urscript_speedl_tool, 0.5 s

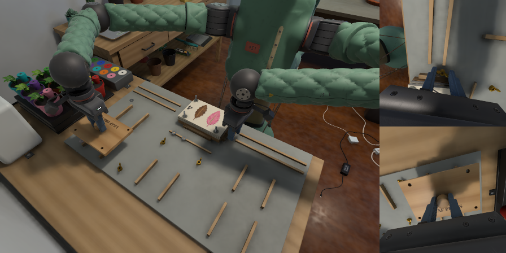R -299 497 440, 0 100 0, -83 0 56, 27. L 154 553 452, 0 100 0, -66 0 -75, 30. Camera 598, 0 75 66, 100 0 0

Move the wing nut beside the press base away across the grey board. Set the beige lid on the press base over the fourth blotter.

speedl(in_tool([-0.134, -0.116, -0.027, 0.00, 0.00, 0.00]), a=5) # right
rq_move(222) # right
speedl(in_tool([0.028, 0.020, -0.003, 0.00, 0.00, 0.00]), a=5) # left
rq_move(195) # left
